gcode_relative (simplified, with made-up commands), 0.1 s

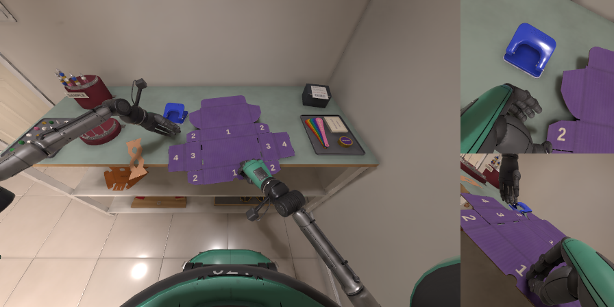R 430 -46 786, 46 28 -84, 72 45 54, 0, tips 15 42 123, 24 50 126, 6 50 125, -10 41 60, -22 40 54. L 605 226 849, -3 -79 -61, -75 -39 54, 46, tips 14 -16 124, 21 -77 126, 4 -77 125, -12 -78 122, -28 -80 109. Base. Head 0 46. Camera 128 0 1301, 61 0 -79, 0 -100 0

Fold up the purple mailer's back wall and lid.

T1 M100 (thumb) 1.0 3.6 -2.0
T1 M100 (index) -0.5 -1.5 -1.0
T1 M100 (middle) -0.5 -1.5 -1.0
T1 M100 (ring) 0.2 1.3 -0.8
T1 M100 (little) -0.3 1.2 -0.7
T2 G91 G1 X4.3 Y-2.8 Z-1.8 A-3.7 B2.5 C5.0 S46.5
